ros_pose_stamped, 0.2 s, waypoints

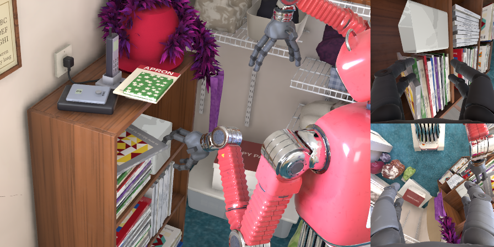R 470 46 477, 0 0 -100, 0 100 0, 126, tips 18 -74 147, 18 74 147, -18 74 147, -18 -74 147. L 524 347 156, 68 44 -59, -49 -32 -81, 72, tips 18 44 146, 18 -43 146, -18 -44 147, -18 44 146. Camera -959 980 1263, 78 -35 -52, -37 -93 7
right_pose: {position: {x: 0.4698, y: 0.0461, z: 0.4772}, orientation: {x: 0.000, y: -1.000, z: 0.000, w: 0.001}}
right_gripper: {position: 0.1261}
right_thumb: {thumb_x: 0.0184, thumb_y: -0.0738, thumb_z: 0.1467}
right_index: {index_x: 0.0184, index_y: 0.0737, index_z: 0.1467}
right_middle: {middle_x: -0.0184, middle_y: 0.0737, middle_z: 0.1467}
right_ring: {ring_x: -0.0184, ring_y: -0.0737, ring_z: 0.1467}
left_pose: {position: {x: 0.5241, y: 0.3473, z: 0.1558}, orientation: {x: -0.782, y: 0.427, z: -0.217, w: 0.399}}
left_gripper: {position: 0.0717}
left_thumb: {thumb_x: 0.0184, thumb_y: 0.0443, thumb_z: 0.1464}
left_index: {index_x: 0.0184, index_y: -0.0434, index_z: 0.1464}
left_middle: {middle_x: -0.0184, middle_y: -0.0440, middle_z: 0.1469}
left_ring: {ring_x: -0.0184, ring_y: 0.0443, ring_z: 0.1464}

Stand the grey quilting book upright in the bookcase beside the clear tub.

right_pose: {position: {x: 0.4699, y: 0.0464, z: 0.4774}, orientation: {x: 0.000, y: -1.000, z: 0.000, w: 0.000}}
right_ring: {ring_x: -0.0184, ring_y: -0.0736, ring_z: 0.1467}
left_pose: {position: {x: 0.5250, y: 0.3418, z: 0.1714}, orientation: {x: -0.783, y: 0.427, z: -0.216, w: 0.398}}
left_gripper: {position: 0.0598}
left_thumb: {thumb_x: 0.0184, thumb_y: 0.0373, thumb_z: 0.1464}
left_index: {index_x: 0.0184, index_y: -0.0364, index_z: 0.1464}
left_middle: {middle_x: -0.0184, middle_y: -0.0370, middle_z: 0.1469}
left_ring: {ring_x: -0.0184, ring_y: 0.0373, ring_z: 0.1464}
